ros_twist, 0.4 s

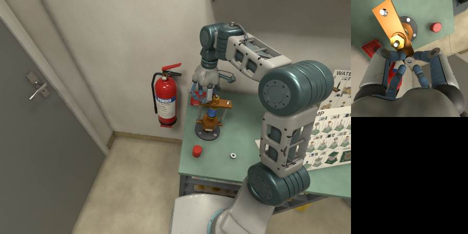R 541 120 1070, 0 0 -100, -32 95 0, 33, tips 0 -26 157, 26 0 157, 0 26 157, -26 0 157. Base. Camera 15 173 1560, 62 8 -78, 13 -99 0

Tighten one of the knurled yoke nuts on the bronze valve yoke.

twist: {linear: {x: 0.000, y: 0.000, z: -0.011}, angular: {x: -0.02, y: 0.00, z: 1.92}}
gripper: {position: 0.023}
thumb: {thumb_x: 0.000, thumb_y: 0.010, thumb_z: 0.000}
index: {index_x: -0.012, index_y: 0.000, index_z: 0.000}
middle: {middle_x: 0.000, middle_y: -0.013, middle_z: 0.000}
ring: {ring_x: 0.009, ring_y: 0.000, ring_z: 0.000}
cmd_vel: {linear: {x: 0.000, y: 0.000}, angular: {z: 0.000}}
